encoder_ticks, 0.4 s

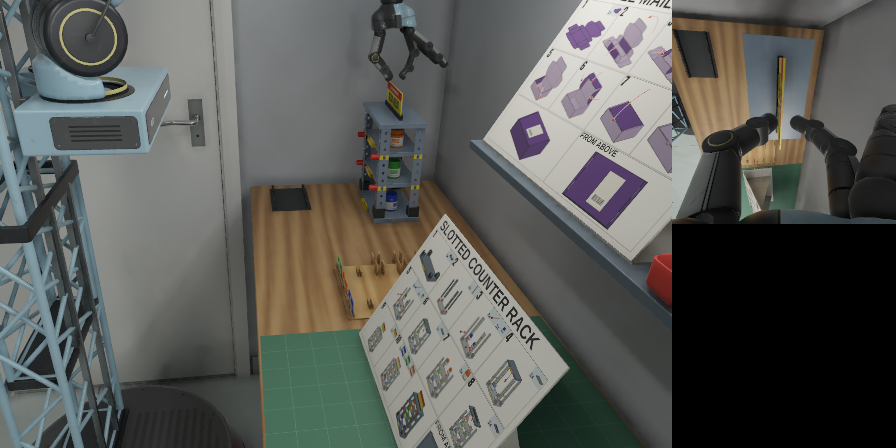R joints -28 42 7 83 -12 50 40, 744 411 1199, 13 -1 -99, 99 0 13, 16, tips 0 -20 176, 30 123 158, 0 19 178, -30 124 157. Torso joints 714. Base. Camera 349 -1068 1509, 15 88 -45, 99 -15 3
1726,2524,2123,2990,1914,2619,2508,16,0,-20,176,30,123,158,0,19,178,-30,124,157,714,0,0,2048

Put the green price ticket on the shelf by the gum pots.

1724,2520,2122,2995,1913,2617,2510,16,0,-21,176,30,125,157,0,19,178,-30,124,157,714,-22,0,2045
